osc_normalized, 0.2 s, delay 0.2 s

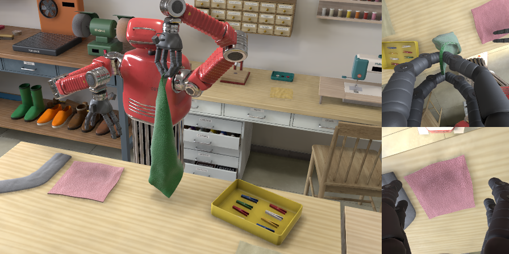R 470 40 204, 0 0 -100, 0 100 0, 126, tips 18 -74 147, 18 74 147, -18 74 147, -18 -74 147. L 431 337 505, 23 4 -97, -13 -99 -7, 0, tips 20 0 145, 18 -10 146, -18 -4 147, -18 5 146. Camera 1613 1100 1074, -76 -43 -49, -50 87 2

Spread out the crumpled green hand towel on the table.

[0.000, 0.000, 0.000, 0.000, 0.000, 0.000, -1.00, 0.000, 0.000, 0.000, 0.000, 0.000, 0.000, 0.000, 0.000, 0.000, 0.000, 0.000, 0.000, -0.094, -0.017, -0.007, -0.033, -0.011, 0.206, 1.00, 0.000, 0.000, 0.000, 0.000, 0.000, 0.000, 0.000, 0.000, 0.000, 0.000, 0.000, 0.000]
